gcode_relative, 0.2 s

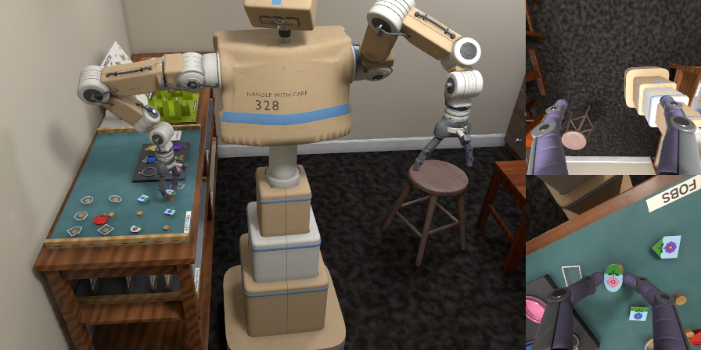R -21 -405 43, 0 0 -100, 87 -49 0, 25, tips 0 -21 146, 0 20 147. L 359 387 345, 0 0 -100, 0 -100 0, 126, tips 0 75 146, 0 -74 147. Base. Camera 1364 -204 1070, -81 8 -58, 11 99 -1

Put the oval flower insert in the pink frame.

T1 G91 G1 X-33.1 Y-0.3 Z13.8 A0.1 B0.2 C5.5 S22.7
T2 G91 G1 X0.3 Y0.1 Z-0.2
